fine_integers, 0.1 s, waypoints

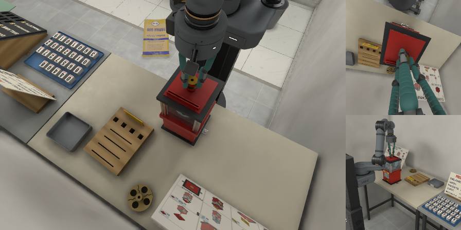R 464 81 315, 0 0 -100, -86 50 0, 29. Base. Camera 755 191 754, -35 -21 -91, -50 86 -1
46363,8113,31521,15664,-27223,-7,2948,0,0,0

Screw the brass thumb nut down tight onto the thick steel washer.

46453,8212,31677,10582,-29594,-17,62,-1,29,1
